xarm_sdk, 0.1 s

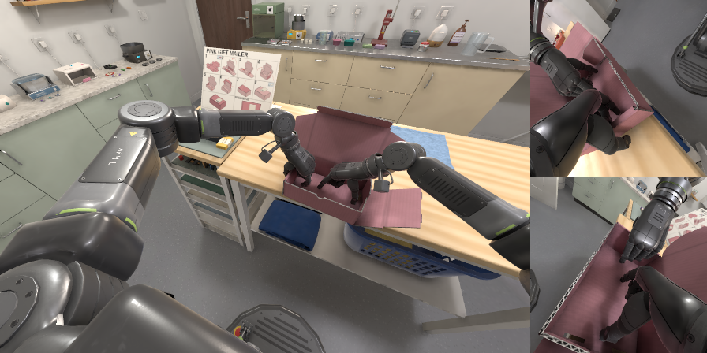R 526 -15 863, -5 2 -100, 18 98 1, 70, tips 16 -12 122, 15 102 125, 6 43 75, -10 41 66, -21 40 59. L 524 122 873, 16 17 -97, 10 98 19, 28, tips 15 -16 124, 15 -76 125, 6 -44 75, -10 -40 66, -22 -39 60. Base. Head 24 44. Camera 98 34 1354, 61 29 -74, 41 -91 -3
right.set_servo_cartesian([525.8, -14.8, 863.5, 179.5, -2.7, 169.6])
right.set_gripper_position(616)
right.move_thumb(15.8, -11.8, 122.1)
right.move_index(15.1, 102.0, 124.7)
right.move_middle(6.0, 43.5, 74.7)
right.move_ring(-9.8, 40.7, 66.2)
right.move_little(-21.1, 39.6, 59.4)
left.set_servo_cartesian([524.0, 122.4, 873.0, 168.8, 7.9, 172.6])
left.set_gripper_position(251)
left.move_thumb(15.1, -16.4, 124.1)
left.move_index(15.2, -75.7, 124.8)
left.move_middle(5.9, -43.8, 74.7)
left.move_ring(-9.9, -40.2, 65.9)
left.move_little(-21.7, -39.2, 59.9)
base.move(0.0, 0.0, 0.0)
head.move(24.1, 44.0)

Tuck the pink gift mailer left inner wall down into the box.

right.set_servo_cartesian([519.1, -16.0, 897.6, 179.8, -3.2, 169.4])
right.set_gripper_position(429)
right.move_thumb(15.4, 4.6, 124.8)
right.move_index(15.0, 87.8, 125.8)
right.move_middle(6.0, 43.2, 74.6)
right.move_little(-20.8, 39.6, 59.5)
left.set_servo_cartesian([523.2, 122.0, 864.6, 168.0, 7.6, 172.5])
left.set_gripper_position(257)
left.move_thumb(15.2, -16.3, 123.8)
left.move_index(15.5, -76.7, 125.5)
left.move_middle(5.8, -43.8, 74.6)
left.move_ring(-10.0, -40.1, 65.5)
left.move_little(-21.5, -39.3, 60.0)
